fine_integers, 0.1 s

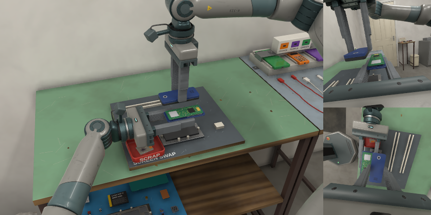R 614 -182 172, 1 0 -100, 93 -37 1, 47. L 569 -176 112, -37 -93 0, -93 37 0, 47. Base. Camera 61 319 671, 63 -50 -60, -63 -78 -1
61378,-18206,17202,25953,17606,128,4700,56903,-17552,11156,9262,-13656,9224,4699,0,0,0

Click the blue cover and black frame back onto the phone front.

57497,-16826,16908,26046,17645,2,3708,56904,-17547,11148,9256,-13653,9228,3746,-8,-8,3
